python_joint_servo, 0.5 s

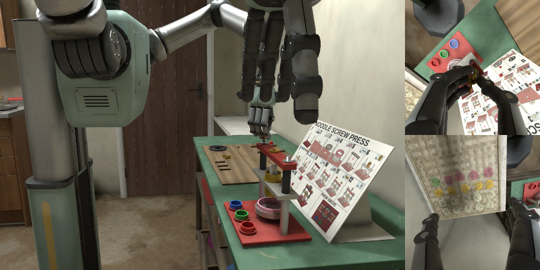R joints 5 138 -10 102 -73 46 13, 376 -546 440, 0 0 -100, 0 100 0, 126, tips 0 -75 145, 23 74 147, 0 74 147, -23 74 147. L joints 120 19 -116 107 -68 21 46, 497 82 262, 1 3 -100, 62 78 3, 13, tips 0 16 145, 23 -8 145, 0 -15 146, -23 -13 146. Torso joints 750. Base. Camera 291 -858 469, 1 97 -22, 100 -1 -1
right.servo_j([0.079, 2.414, -0.183, 1.785, -1.278, 0.802, 0.221])
right.gripper.move(0.126)
right.move_thumb(0.000, -0.075, 0.145)
right.move_index(0.023, 0.074, 0.147)
right.move_middle(0.000, 0.074, 0.147)
right.move_ring(-0.023, 0.074, 0.147)
left.servo_j([2.086, 0.335, -2.033, 1.860, -1.195, 0.370, 0.806])
left.gripper.move(0.013)
left.move_thumb(0.000, 0.016, 0.145)
left.move_index(0.023, -0.008, 0.145)
left.move_middle(0.000, -0.015, 0.146)
left.move_ring(-0.023, -0.013, 0.146)
torso.move(0.750)
base.move(0.000, 0.000, 0.000)

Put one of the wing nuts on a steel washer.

right.servo_j([0.078, 2.415, -0.182, 1.785, -1.278, 0.802, 0.222])
left.servo_j([2.072, 0.347, -2.040, 1.850, -1.185, 0.369, 0.785])
left.gripper.move(0.000)
left.move_thumb(0.000, 0.006, 0.142)
left.move_index(0.023, -0.007, 0.145)
left.move_middle(0.000, -0.004, 0.142)
left.move_ring(-0.023, -0.008, 0.144)
